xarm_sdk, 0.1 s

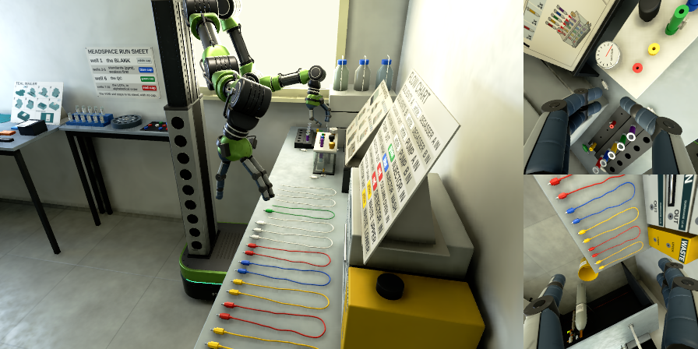R 341 -878 323, 17 -27 -95, 91 -33 26, 126, tips 0 -75 146, 12 74 147, -12 74 147. L 569 89 180, 43 -4 -90, -81 -45 -37, 25, tips 0 22 145, 12 -20 146, -12 -20 147. Base. Camera 499 -1583 757, -13 87 -47, 99 13 -3
right.set_servo_cartesian([341.1, -878.5, 322.9, 164.9, 10.9, 67.1])
right.set_gripper_position(850)
right.move_thumb(0.0, -74.8, 145.6)
right.move_index(11.5, 73.6, 146.7)
right.move_middle(-11.5, 73.6, 146.7)
left.set_servo_cartesian([569.3, 88.9, 180.4, -157.8, -12.9, -66.1])
left.set_gripper_position(169)
left.move_thumb(0.0, 21.8, 145.3)
left.move_index(11.5, -20.1, 146.4)
left.move_middle(-11.5, -20.5, 146.8)
base.move(0.0, 0.0, 0.0)

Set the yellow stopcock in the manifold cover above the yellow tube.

right.set_servo_cartesian([341.4, -878.6, 322.3, 164.9, 10.9, 67.1])
left.set_servo_cartesian([560.6, 109.7, 175.4, -148.1, -7.0, -86.4])
left.move_thumb(0.0, 22.5, 145.3)
left.move_index(11.5, -21.0, 147.2)
left.move_middle(-11.5, -20.8, 146.8)
